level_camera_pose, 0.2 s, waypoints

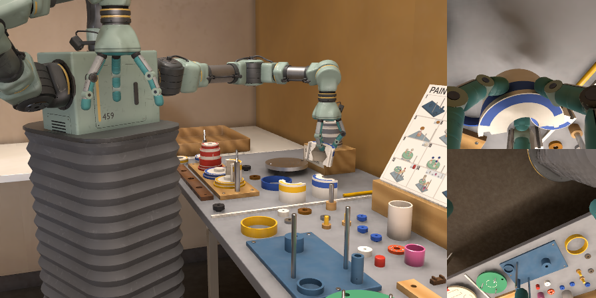R -213 103 982, 0 100 0, 66 0 75, 142, tips 0 -82 147, 71 41 147, -71 41 147. L 338 334 1571, 0 100 0, 97 0 -23, 32, tips 0 24 145, 20 -12 146, -21 -12 146. Base. Camera 473, 0 21 98, 100 2 0
R447526495500600500566500575142t500500500i500500500m500500500 L584584643500600500597500477032t500500500i500500500m500500500 B500500500

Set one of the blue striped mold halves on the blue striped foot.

L584583643500600500597500477017t500491496i487505495m515508493 B505483538
